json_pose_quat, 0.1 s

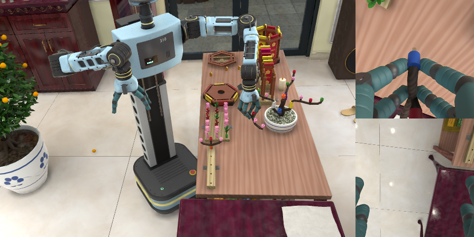R 454 -287 465, 0 0 -100, 47 88 0, 112, tips 19 -66 131, 19 66 131, -19 66 131, -19 -66 131. L 525 251 201, 14 -4 -99, 12 99 -3, 8, tips 19 11 131, 19 -13 131, -19 -13 130, -19 8 130. Base. Camera 1416 -566 1197, -69 34 -64, 51 86 -9
{"right": {"position": [0.454, -0.287, 0.465], "rotation": [0.002, -0.245, -0.970, -0.001], "gripper": 0.112, "thumb": [0.019, -0.066, 0.131], "index": [0.019, 0.066, 0.131], "middle": [-0.019, 0.066, 0.131], "ring": [-0.019, -0.066, 0.131]}, "left": {"position": [0.525, 0.251, 0.201], "rotation": [0.072, 0.060, 0.995, -0.017], "gripper": 0.008, "thumb": [0.019, 0.011, 0.131], "index": [0.019, -0.013, 0.131], "middle": [-0.019, -0.013, 0.130], "ring": [-0.019, 0.008, 0.130]}, "base": [0.000, 0.000, 0.000]}

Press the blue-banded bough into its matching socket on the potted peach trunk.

{"right": {"position": [0.455, -0.287, 0.465], "rotation": [0.001, -0.245, -0.970, 0.000]}, "left": {"position": [0.530, 0.323, 0.209], "rotation": [0.086, 0.252, 0.963, -0.043], "gripper": 0.000, "thumb": [0.019, -0.012, 0.118], "index": [0.019, 0.019, 0.111], "middle": [-0.019, 0.018, 0.111], "ring": [-0.019, -0.021, 0.111]}}
